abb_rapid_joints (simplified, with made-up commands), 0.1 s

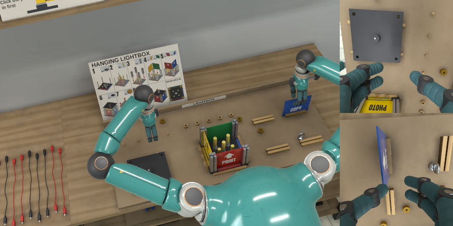R joints 131 92 -90 101 -71 94 37, 494 -342 160, -1 1 -100, -100 -1 1, 24, tips 0 -21 145, 12 20 146, -12 20 146. L joints 136 93 -84 109 -66 100 48, 455 304 207, 0 0 -100, 100 1 0, 40, tips 0 29 146, 12 -28 146, -12 -28 147. Torso joints 361. Base. Camera -558 350 1549, 63 -8 -77, -22 -97 -8
T_ROB_R: MoveAbsJ [131.1,92.0,-89.7,101.4,-70.5,93.5,36.6], v10, fine, tool0;
T_ROB_R: g_MoveTo 24.3;
T_ROB_R: Set_thumb [0.0,-21.2,145.0];
T_ROB_R: Set_index [11.5,20.0,146.3];
T_ROB_R: Set_middle [-11.5,20.3,146.1];
T_ROB_L: MoveAbsJ [135.6,92.6,-83.9,109.2,-66.5,99.7,47.9], v10, fine, tool0;
T_ROB_L: g_MoveTo 39.6;
T_ROB_L: Set_thumb [0.0,29.1,145.6];
T_ROB_L: Set_index [11.5,-27.5,146.4];
T_ROB_L: Set_middle [-11.5,-27.6,146.8];
Set_torso [360.9];
Set_base [0.0,0.0,0.0];

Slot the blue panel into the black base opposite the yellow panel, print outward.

T_ROB_R: MoveAbsJ [128.8,92.2,-89.5,94.1,-72.4,94.0,28.8], v400, fine, tool0;
T_ROB_R: g_MoveTo 24.0;
T_ROB_R: Set_thumb [0.0,-20.6,144.9];
T_ROB_R: Set_index [11.5,20.1,146.3];
T_ROB_R: Set_middle [-11.5,20.4,146.1];
T_ROB_L: MoveAbsJ [135.6,92.6,-83.9,109.2,-66.5,99.7,47.8], v10, fine, tool0;
T_ROB_L: g_MoveTo 40.3;
T_ROB_L: Set_thumb [0.0,29.5,145.6];
T_ROB_L: Set_index [11.5,-27.6,146.3];
T_ROB_L: Set_middle [-11.5,-27.7,146.7];
Set_base [0.0,0.2,0.0];
